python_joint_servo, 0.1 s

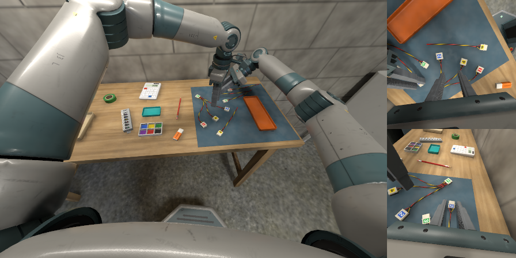R joints 76 22 -66 52 111 -80 108, 768 -72 860, -8 70 -71, 99 11 0, 32. L joints 110 4 -112 80 -66 75 141, 627 -59 910, 0 1 -100, -95 31 0, 40. Torso joints 595. Base. Camera 132 5 1313, 62 5 -79, 8 -100 0
right.servo_j([1.327, 0.389, -1.161, 0.914, 1.939, -1.401, 1.891])
right.gripper.move(0.032)
left.servo_j([1.925, 0.065, -1.950, 1.399, -1.151, 1.308, 2.463])
left.gripper.move(0.040)
torso.move(0.595)
base.move(0.000, 0.000, 0.000)

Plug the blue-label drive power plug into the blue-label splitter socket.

right.servo_j([1.326, 0.387, -1.160, 0.909, 1.939, -1.402, 1.889])
right.gripper.move(0.000)
